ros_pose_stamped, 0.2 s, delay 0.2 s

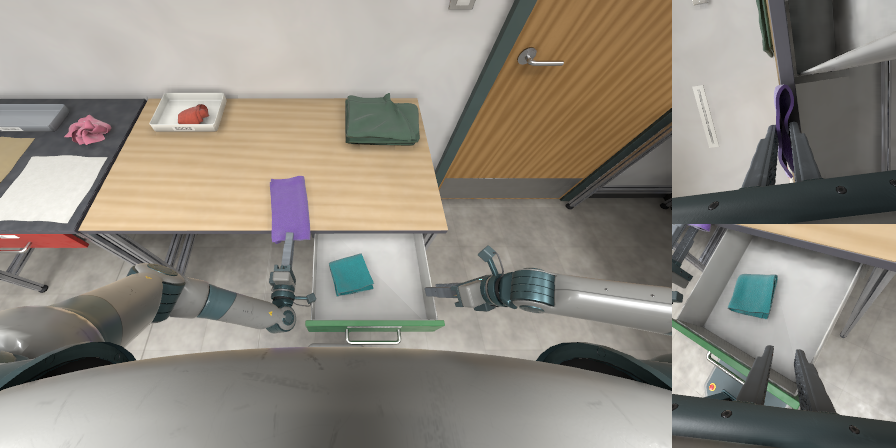R 342 -276 860, 26 41 -87, 33 -89 -32, 30. L 532 151 802, 100 -3 0, 0 0 -100, 17. Base. Head 0 60. Camera 120 -2 1610, 50 0 -87, 0 -100 0
right_pose: {position: {x: 0.3416, y: -0.2759, z: 0.8604}, orientation: {x: -0.957, y: -0.142, z: -0.164, w: 0.192}}
right_gripper: {position: 0.0304}
left_pose: {position: {x: 0.5320, y: 0.1508, z: 0.8019}, orientation: {x: -0.494, y: 0.506, z: -0.507, w: 0.493}}
left_gripper: {position: 0.0175}
base: {forward: 0.0000, left: 0.0000, turn_left: 0.000}
head: {pan: 0.001, tilt: 1.045}

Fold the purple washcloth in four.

right_pose: {position: {x: 0.3415, y: -0.2757, z: 0.8606}, orientation: {x: -0.957, y: -0.142, z: -0.164, w: 0.192}}
left_pose: {position: {x: 0.5295, y: 0.1509, z: 0.8040}, orientation: {x: -0.494, y: 0.507, z: -0.506, w: 0.492}}
left_gripper: {position: 0.0064}
